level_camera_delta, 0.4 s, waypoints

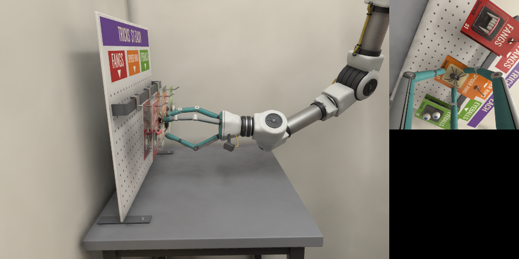R -84 204 867, -100 -7 5, 7 -100 0, 57, tips 0 -33 199, 31 18 199, -31 18 199. Base. Camera 1192, -1 25 97, 100 5 0

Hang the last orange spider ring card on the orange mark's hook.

R500500500500500500525t500484500i512508500m488507500 B500500500
